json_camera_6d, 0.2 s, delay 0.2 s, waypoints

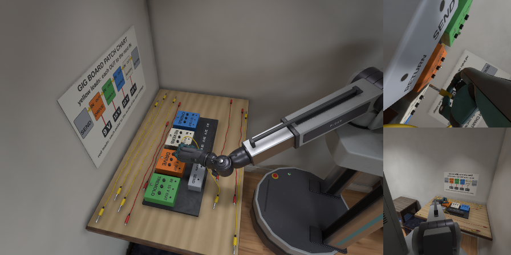R -41 84 991, -30 -51 80, -95 23 -20, 0, tips 18 36 104, 20 59 104, 7 32 69, -8 28 64, -17 31 57. Base. Camera 902, -1 -69 -72
{"arm": {"position": [-0.041, 0.084, 0.991], "rotation": [0.085, 0.825, 0.558, -0.951, 0.234, -0.202], "gripper": 0.000, "thumb": [0.018, 0.036, 0.104], "index": [0.020, 0.059, 0.104], "middle": [0.007, 0.032, 0.069], "ring": [-0.008, 0.028, 0.064], "little": [-0.017, 0.031, 0.057]}, "base": [0.000, 0.000, 0.000]}

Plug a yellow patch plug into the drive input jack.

{"arm": {"position": [-0.042, 0.084, 0.995], "rotation": [0.087, 0.826, 0.556, -0.952, 0.233, -0.197], "gripper": 0.001, "thumb": [0.020, 0.049, 0.095], "index": [0.021, 0.048, 0.097], "middle": [0.007, 0.033, 0.069], "ring": [-0.008, 0.029, 0.062], "little": [-0.016, 0.031, 0.057]}, "base": [0.000, 0.000, 0.000]}
